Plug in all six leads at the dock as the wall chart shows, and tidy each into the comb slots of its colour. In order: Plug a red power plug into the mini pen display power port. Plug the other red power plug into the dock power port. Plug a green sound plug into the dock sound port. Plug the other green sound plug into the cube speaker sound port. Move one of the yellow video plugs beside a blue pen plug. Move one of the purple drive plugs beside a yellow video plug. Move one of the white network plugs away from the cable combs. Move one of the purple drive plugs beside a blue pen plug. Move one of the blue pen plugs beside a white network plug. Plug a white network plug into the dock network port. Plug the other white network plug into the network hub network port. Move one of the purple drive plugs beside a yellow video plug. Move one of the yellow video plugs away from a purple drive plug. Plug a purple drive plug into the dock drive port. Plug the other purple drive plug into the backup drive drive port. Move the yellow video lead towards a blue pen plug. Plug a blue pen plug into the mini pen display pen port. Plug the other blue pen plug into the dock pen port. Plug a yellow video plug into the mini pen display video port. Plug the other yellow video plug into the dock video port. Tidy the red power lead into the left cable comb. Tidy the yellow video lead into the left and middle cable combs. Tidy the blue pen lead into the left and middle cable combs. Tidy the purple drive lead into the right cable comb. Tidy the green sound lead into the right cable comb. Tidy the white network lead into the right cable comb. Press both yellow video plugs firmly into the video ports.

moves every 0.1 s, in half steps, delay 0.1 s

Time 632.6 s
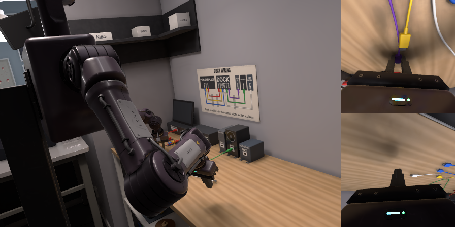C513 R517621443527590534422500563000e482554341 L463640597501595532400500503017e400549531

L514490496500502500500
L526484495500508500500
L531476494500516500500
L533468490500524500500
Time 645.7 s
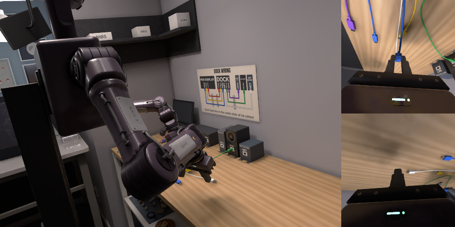C513 R517621454529590533425500566000e478554353 L501614512533588467570500571017e404551545

L502458562500464498500
L498462565500464500500
L496464565500464500500
L496464565500464500500
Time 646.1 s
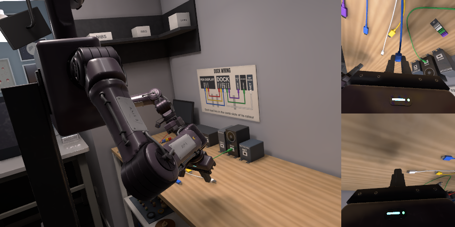C513 R517621454529590533425500566000e478554353 L502605526541588477548500588017e399548549

L496464565500464500500
L496464565502464500500
L496464565502464500500
L492466566500464500500
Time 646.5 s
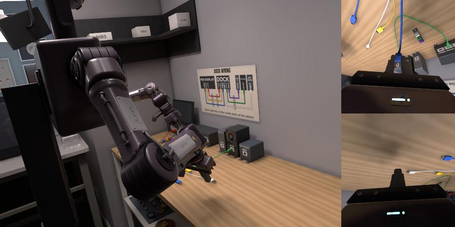C513 R517621454529590533425500566000e478554353 L502597541546588490522500598017e396545552

L484470565500464500500
L478476565500464500500
L474480564500464500500
L472482564500464500500
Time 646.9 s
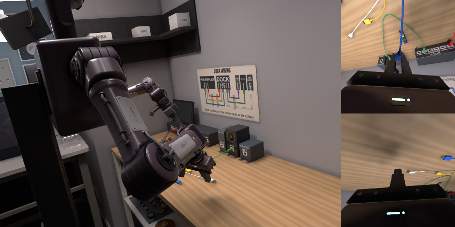C513 R517621454529590533425500566000e478554353 L499591556547588503494500600017e393542554

L470484564500464500500
L470484564502464500500
L470482562502464500500
L470482564500464502500
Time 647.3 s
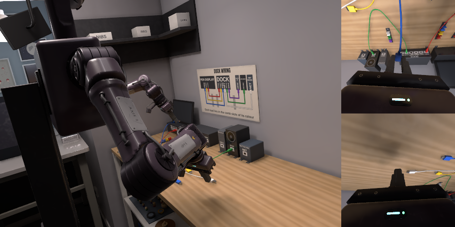C513 R517621454529590533425500566000e478554353 L493587570545588516466500594017e389540556

L470482564500464500500
L468484563500464500500
L464488561500464500500
L458492562502464500500
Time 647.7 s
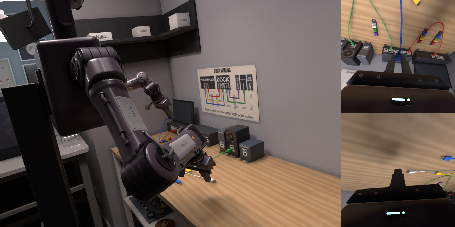C513 R517621454529590533425500566000e478554353 L486584585538588527442500581017e387537557

L445500559500464502500
L437506559500464500500
L433508557502464500500
L429510556502464500500
